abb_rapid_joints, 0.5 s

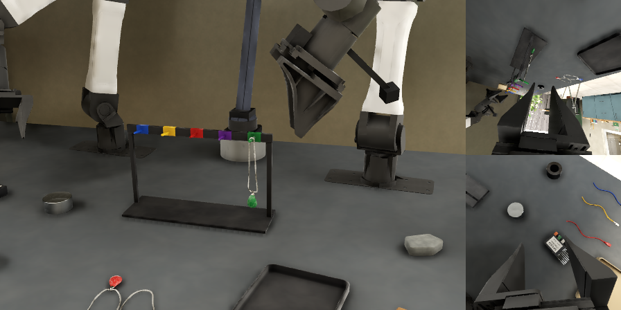R joints -38 -12 129 53 55 92, 335 -347 118, 46 37 -81, 76 -63 15, 75. L joints 7 -13 107 65 59 -49, 317 208 177, 25 -55 -80, 89 45 -4, 31. Camera 1049 393 409, -87 -35 -34, -36 93 -2
T_ROB_R: MoveAbsJ [-38.4,-11.6,129.1,52.9,54.9,91.6], vmax, fine, tool0;
T_ROB_R: g_MoveTo 75.0;
T_ROB_L: MoveAbsJ [7.0,-13.5,106.6,65.5,58.7,-49.1], vmax, fine, tool0;
T_ROB_L: g_MoveTo 31.0;

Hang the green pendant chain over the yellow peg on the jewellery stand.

T_ROB_L: MoveAbsJ [11.6,-11.4,103.9,68.9,52.9,-64.5], vmax, fine, tool0;
T_ROB_L: g_MoveTo 22.0;
